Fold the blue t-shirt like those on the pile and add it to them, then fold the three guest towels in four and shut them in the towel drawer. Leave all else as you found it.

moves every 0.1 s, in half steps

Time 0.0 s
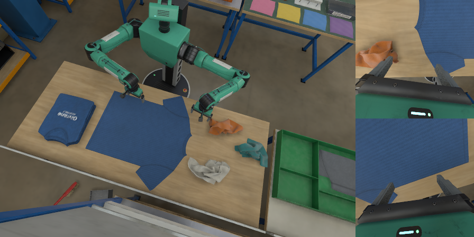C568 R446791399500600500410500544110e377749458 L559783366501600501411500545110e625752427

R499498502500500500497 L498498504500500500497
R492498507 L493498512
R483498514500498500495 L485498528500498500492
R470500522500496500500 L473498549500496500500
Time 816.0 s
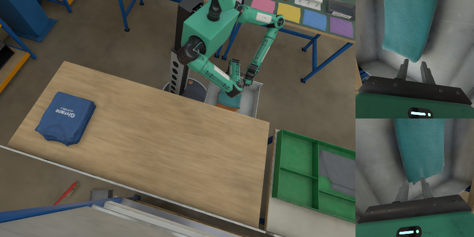C568 R630846469488587451478450416031e614763412 L668847461487587452522550584031e702740554

R492452493518500496500e497472451 L503448486518500496500
R489452494515500497500 L504450484518500496505
R489452494514500496500 L504450484516500495500
R489452492514502496503 L501448485515500497500
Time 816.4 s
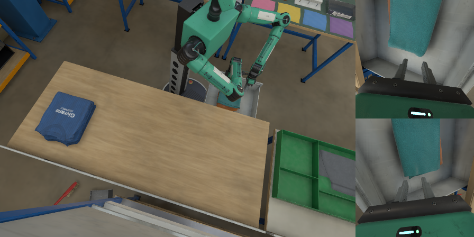C568 R629834468491593464477463410034e613758402 L669835457491593464523537590036e705730546

R487450491514502496500 L501448482514500496500
R483452489513500498500 L503450481511500497500
R483456486510500499500 L503454481510500499500
R484458487507500499500 L502458483508500498500
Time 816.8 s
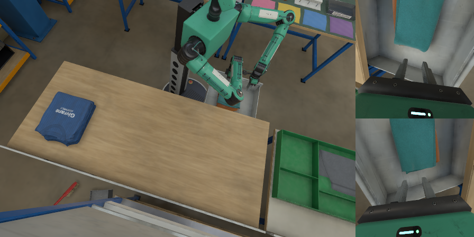C568 R626824465493596473476472407037e609754392 L671825453492596473524528593036e706721540

R486468488505500498500 L500466487506500497500
R489476492 L499474490505500498500
R493488496503500499500 L498486495
hold
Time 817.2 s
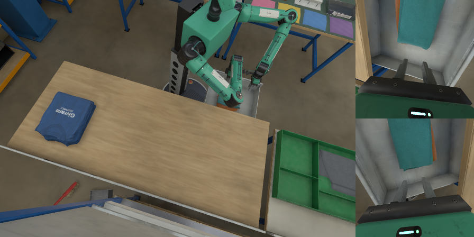C568 R624818463494597476475476406037e608752388 L671820451494597476524525594036e706717537

R498498499
hold
R496498498 L497500501
R493496492e499490490 L498500512497498496500
R492492482503500499500 L501498528493498492500
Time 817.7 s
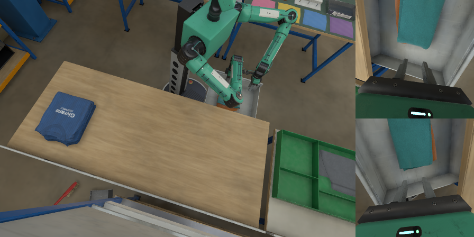C568 R624818462494597477476476406037e608751387 L671820452495597476524525594036e706717538

R487488473 L503500545490496490500
R483484464505500498500 L504502556486494488500
R481482456505500498500 L503504565485494485500
R481480451505500498503 L500504571484494484500
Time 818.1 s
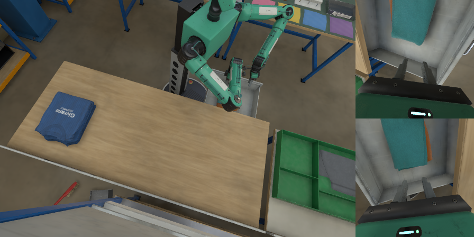C568 R621815455495598480475480405037e602748378 L673820464504594466523532592036e705721555

R479480450505500498500 L500504571482492483500
R477480449507500499500 L498506572482492483500
R477480446507500499500 L496508571482492483500
R476480444505500498500 L493510571482492483500
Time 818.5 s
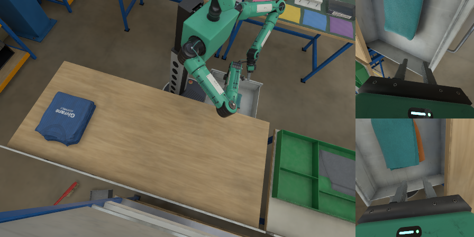C568 R617811444496599485475485404040e591744365 L672822480518587455522541588036e697728578

R475480445505500498500e442472448 L491510570482494488500
R477482446507500499500e438472451 L491510570481494494500
R477482446507500499500e433476452 L490512569480494496500
R476482448505500498500e432476454 L486516568481496497497
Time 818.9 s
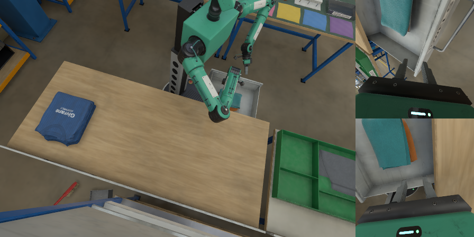C568 R612807432497599490475490404040e577739354 L671824495526579444521553583036e685730598

R474482447505502498500 L483518566481496497500
R473482445505502498500 L480522562480496496500
R472480439508500498500 L476530553480496496500
R470480434508500498500 L475536541479496498500
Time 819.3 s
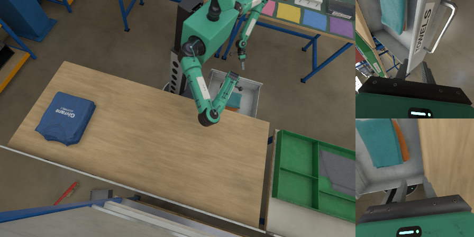C568 R607803420499600495475495403040e559734345 L667830509529569434519564575033e676729608

R470484434505500498500 L473548529482496499500
R472486439503500499500 L472558519487496500500
R474486443503500499500 L475566512487498500500e512562470
R477488449503500499500 L482568508489498499500
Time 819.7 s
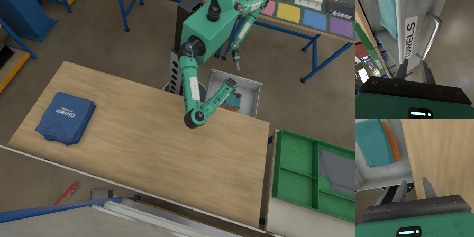C568 R601800406500600499475499403040e540729340 L661842513531560427517572567033e678738604

R479492459 L490566501494498499500
R481494467e459482496 L498558495
R487496477500500500500e474484497 L504546488
R493496487e485494499 L505532487500500500500
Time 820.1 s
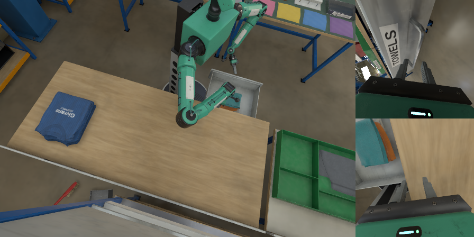C568 R598798399500600500475500403040e530726339 L660854513532558425517574565033e679750597

R496498495 L502516492
L500504500
hold
hold
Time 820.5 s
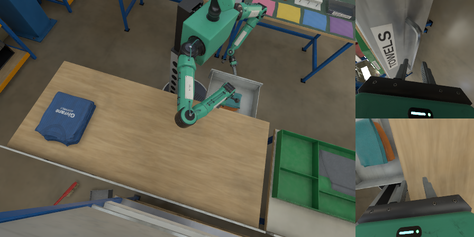C568 R597798398500600500475500403040e529726339 L661857512532558425517574565033e680752596

L500502496
L503506490
L504510484
L505512482
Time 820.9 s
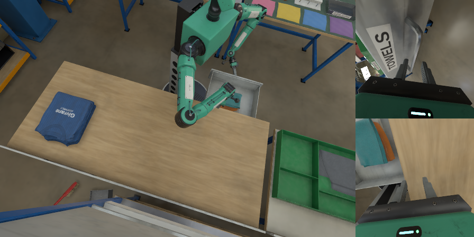C568 R597798398500600500475500403040e529726339 L662859509532558425517574565033e680753594

L509514480
L509514480
L506510485
L503506490
